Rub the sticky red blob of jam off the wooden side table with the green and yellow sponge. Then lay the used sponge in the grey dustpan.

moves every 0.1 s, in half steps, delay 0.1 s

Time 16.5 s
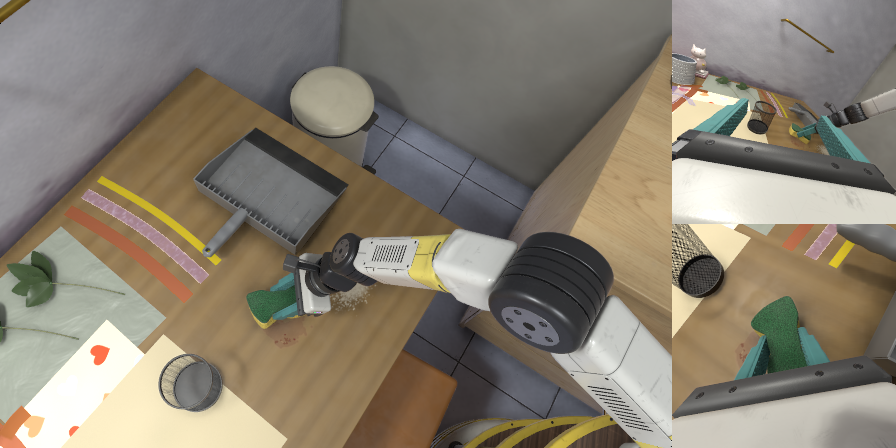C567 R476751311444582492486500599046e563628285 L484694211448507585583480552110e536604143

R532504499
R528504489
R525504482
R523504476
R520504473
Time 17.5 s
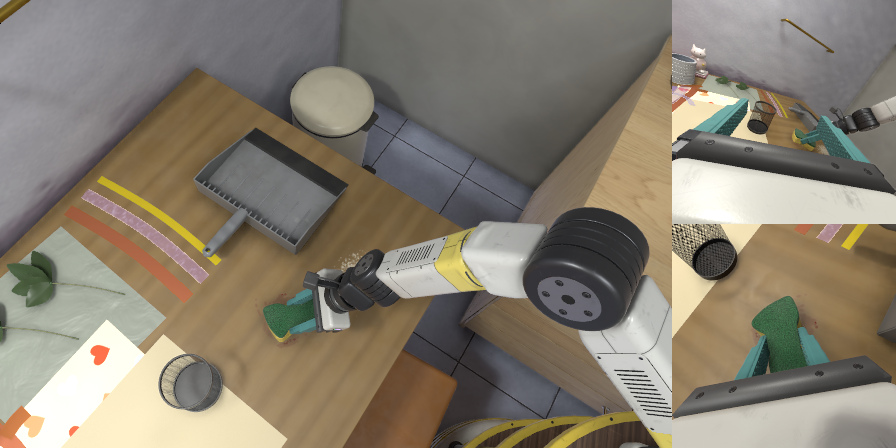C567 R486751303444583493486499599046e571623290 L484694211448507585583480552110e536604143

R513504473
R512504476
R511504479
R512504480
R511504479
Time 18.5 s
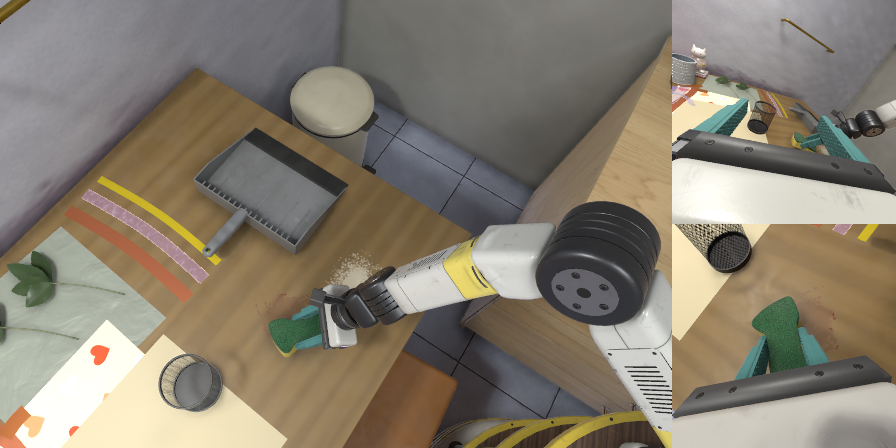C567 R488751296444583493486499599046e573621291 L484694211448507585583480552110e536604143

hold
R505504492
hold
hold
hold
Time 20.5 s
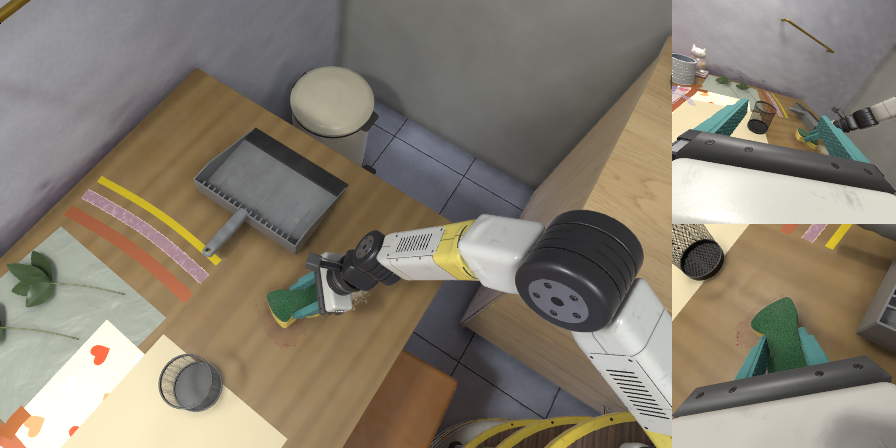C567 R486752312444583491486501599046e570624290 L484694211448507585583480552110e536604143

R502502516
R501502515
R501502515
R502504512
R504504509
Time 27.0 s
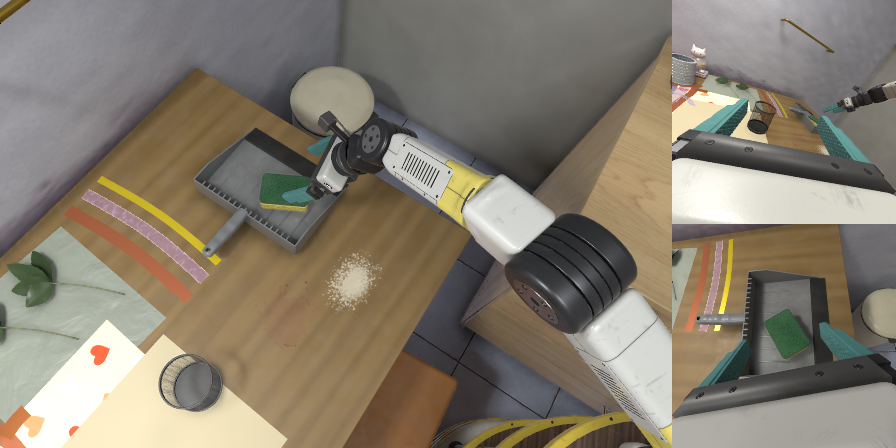C567 R487722372445580524539500592110e568627290 L484694211448507585583480552110e536604143

hold
hold
hold
hold
hold
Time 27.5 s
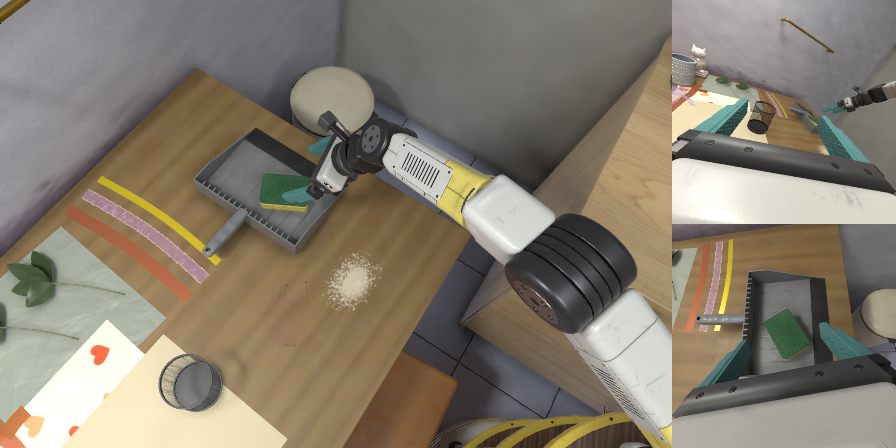C567 R487722372445580524539500592110e568627290 L484694211448507585583480552110e536604143

hold
hold
hold
hold
hold
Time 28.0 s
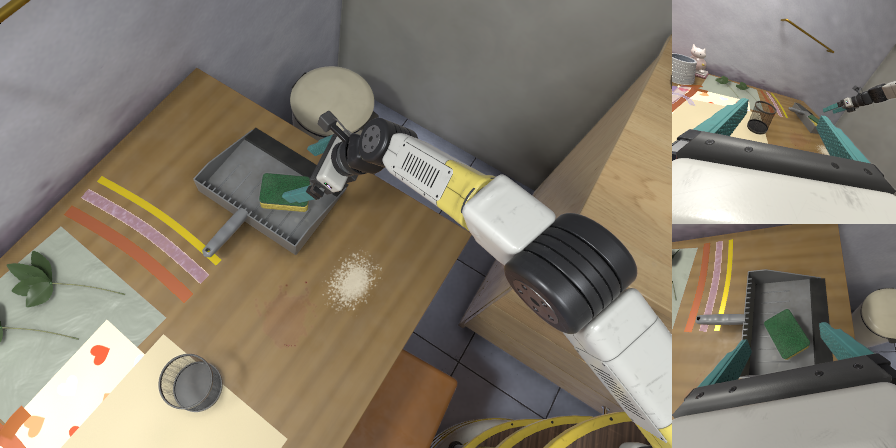C567 R487722372445580524539500592110e568627290 L484694211448507585583480552110e536604143

done
